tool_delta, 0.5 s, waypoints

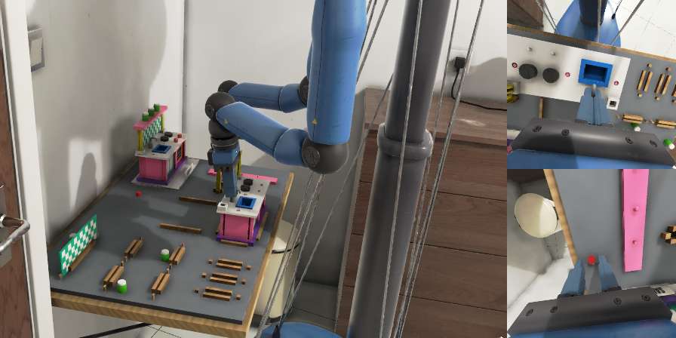R -42 734 1763, 0 100 0, -18 0 -98, 28. L -12 646 1326, 17 98 -3, -18 0 -98, 4. Base. Camera 1536, 3 40 92, 100 -7 0

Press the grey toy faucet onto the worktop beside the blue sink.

R499500515 L500500500500500500515 B500500500
